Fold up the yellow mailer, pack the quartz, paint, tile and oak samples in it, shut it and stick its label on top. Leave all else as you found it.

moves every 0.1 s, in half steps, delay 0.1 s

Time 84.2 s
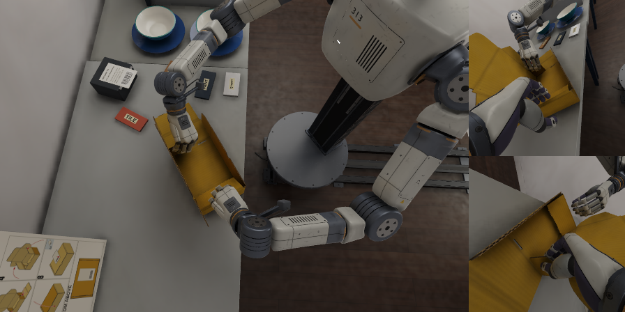C571 R459725335471593478560500420000t515541624i519554625m504552625r487550620l473550609e496686433 L500710285496600506556507417042t515482625i521425626m504425625r488424622l472423609e590681272

hold
hold
hold
L498502498
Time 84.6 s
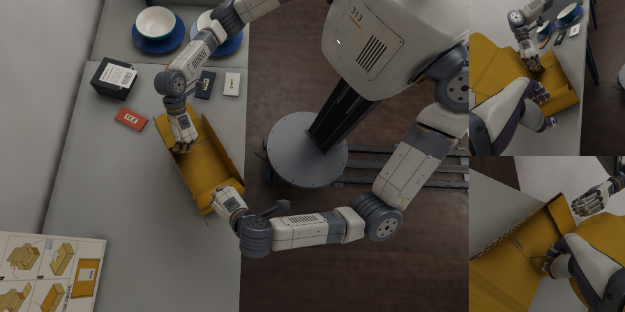C571 R459725336471593478560500420000t515541624i519554625m504552625r487550620l473550609e496686433 L499710285496600506556507417042t515482625i521425626m504425625r488424622l472423609e590681272

hold
hold
hold
L477518520504502501500
L458538538507506505500t500494500i500506500m500505500r500505500l500505500
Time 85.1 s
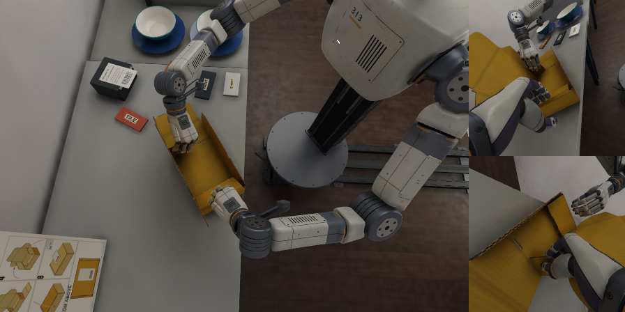C571 R459725336471593478560500420000t515541624i519554625m504552625r487550620l473550609e496686433 L499710285496600506556507417042t515482625i521425626m504425625r488424622l472423609e589681272

Rt500528487i501480490m501491495l500499500 L460558536
L477566516502502502500t500495500i500506500m500505500r500505500l500505500
L492560501498500498500t500495500i500506500m500505500r500505500l500505500
L497550494493500495500t500495500i500501500m500501500r500505500l500505500
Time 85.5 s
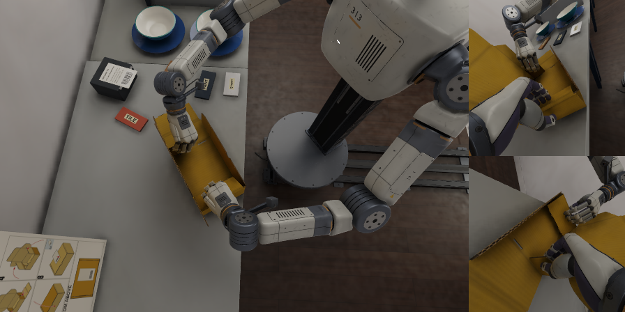C571 R459725336471593478560500420000t515541624i519553625m504552625r487551620l472550609e496686433 L493719291494599510554511416032t515476625i521430626m504429625r488429622l472427609e584684277

L499540494489500494500t500495500m500499500r500505500l500505500
L499536496486500492500t500495500r499500500l500505500
L501526496486500492500t500495500l500505500
L499518494489500494500t500495500l500505500
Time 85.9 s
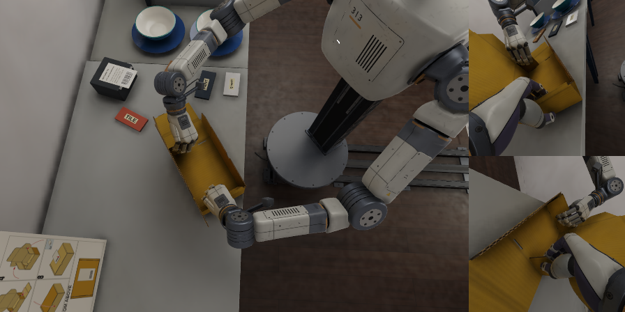C571 R459725336471593478560500420000t515541624i519553625m504552625r487550620l472550609e496686433 L493728290498600504554504416025t515471625i521432626m504430626r487433622l472434609e583684279

L495510495493500495500t500495500r501500500l500499500
L493508495495500497500t500495500l500499500
L489506494497502496500t500495500
L489506494498504498500t500494500
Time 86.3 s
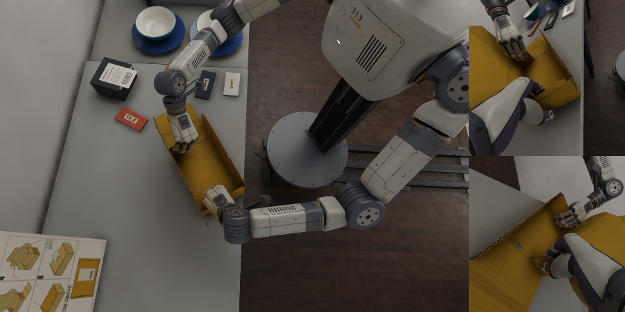C571 R459725336471593478560500420000t515541624i519553625m504552625r487550620l472550609e496686433 L493730289501600498553497415019t515465625i521431626m504430626r488432622l473434609e581683279

L487504496498504498500t501492497i500506499m500503499r500502499l500501500
L489506498t503476489i499514496m500507498r500504499l500502500
L491504496t505463479i499521493m500511496r500505499l500503499
L493500495502500502500t505464478i499520492m500510496r500505499
